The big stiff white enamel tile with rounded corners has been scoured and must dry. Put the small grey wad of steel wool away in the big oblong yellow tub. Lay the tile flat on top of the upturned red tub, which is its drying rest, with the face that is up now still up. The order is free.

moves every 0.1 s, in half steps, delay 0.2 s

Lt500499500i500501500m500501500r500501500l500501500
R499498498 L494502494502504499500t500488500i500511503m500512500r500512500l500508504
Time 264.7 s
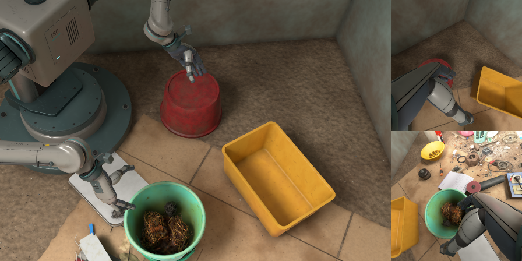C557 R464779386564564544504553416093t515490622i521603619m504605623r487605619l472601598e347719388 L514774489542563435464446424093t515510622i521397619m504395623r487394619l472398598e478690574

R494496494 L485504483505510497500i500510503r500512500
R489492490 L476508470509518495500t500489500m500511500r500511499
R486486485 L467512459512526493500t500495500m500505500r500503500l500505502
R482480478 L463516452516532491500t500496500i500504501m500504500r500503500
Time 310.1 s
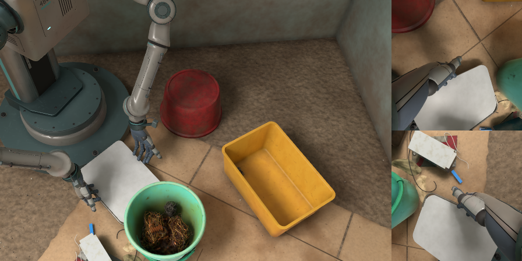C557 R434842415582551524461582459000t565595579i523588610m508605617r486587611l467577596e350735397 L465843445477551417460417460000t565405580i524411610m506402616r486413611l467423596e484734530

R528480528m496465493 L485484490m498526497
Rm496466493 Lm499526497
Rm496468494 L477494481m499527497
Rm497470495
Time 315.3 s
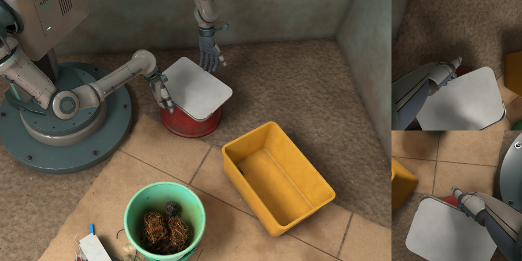C557 R497821501580552530462582456000t565595579i523588610m505592615r486586611l467577596e409757443 L527820536481552417461418458000t565405580i524411610m505406615r486413611l467423596e491696572

hold
R519490521m498476498r500504500 L480502474
hold
R518490519m498477499r499505501
R514492515 L484502481
R508494509 L489502485m497529496
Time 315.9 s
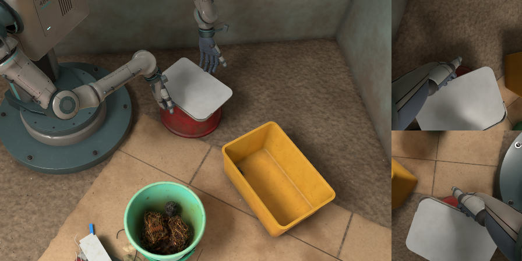C557 R497821501580553530462582457000t565595579i523588610m505591615r487585610l467577596e409757443 L527821536482552417461418458000t565405580i524411610m505406615r486413611l467423596e491697572

R506494506r499505500 L491502489491500508500
R505494504m498479498 L494502490
R504494502r500507500 L497502495
R500492500m499482498 L499498498m500522496r500496500
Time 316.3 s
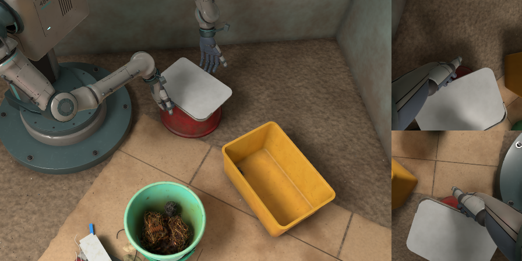C557 R496821499580551531464583458000t565595579i523588610m504588617r486584611l467577596e407758441 L528821537481550416462417459000t565405580i524411610m502412616r486416610l467423596e491698571

R493482492m500488498r500507500 L506488506m502509498e502494496
R486476476m501511501r500499500 L519476517m502483503
R494456469m502516501r500497500 L529454511m502478504
R505440465m502515501r500496500e497486460 L534438503m502482502r500501500
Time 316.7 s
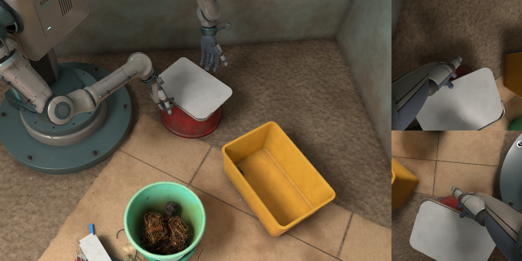C557 R495817497582548532466585459000t565595579i523588610m503575616r486591611l467577596e405758437 L530818538480548415464415461000t565405580i524411610m503426614r486412610l467423596e491697571

R514430464m501510500e506482462 L538428494
R518428464m500506500e511478463 L537428488
R517440469 L531442489
R513458479 L523458491m500499500
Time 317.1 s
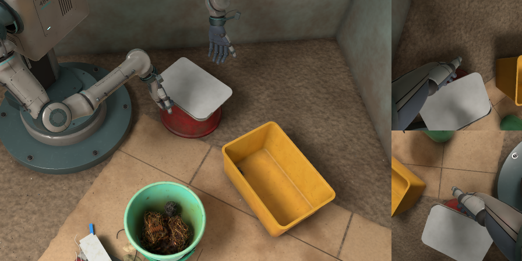C557 R497803490582548532466585459000t565595579i523588610m505591616r486587611l467577596e406754429 L538804537480548414464415461000t565405580i524411610m505408616r486413610l467423596e491687568

R507480489 L511478496
hold
hold
R500500500
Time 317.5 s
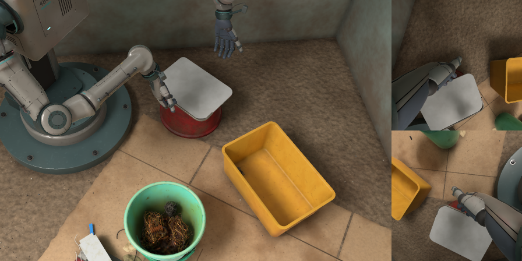C557 R499797487582548532466585459000t565595579i523588610m505592616r486587611l467577596e407752426 L541798536480548414464415461000t565405580i524411610m505407616r486413610l467423596e491683567

hold
hold
hold
hold
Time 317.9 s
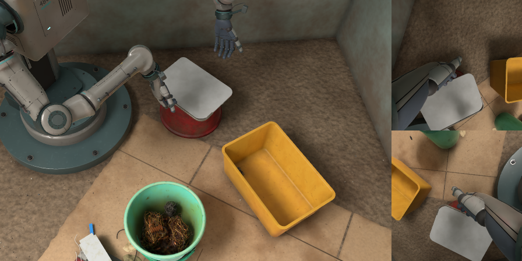C557 R499797487582548532466585459000t565595579i523588610m505592616r486587611l467577596e407752426 L541798536480547414464415461000t565405580i524411610m505407616r486413610l467423596e491683567

hold
hold
hold
hold
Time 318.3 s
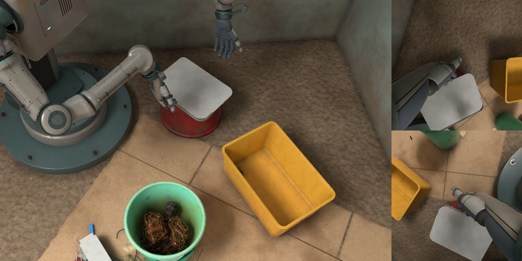C557 R499797487582548532466585459000t565595579i523588610m505592616r486587611l467577596e407752426 L541798536480547414464415461000t565405580i524411610m505407616r486413610l467423596e491683567

done
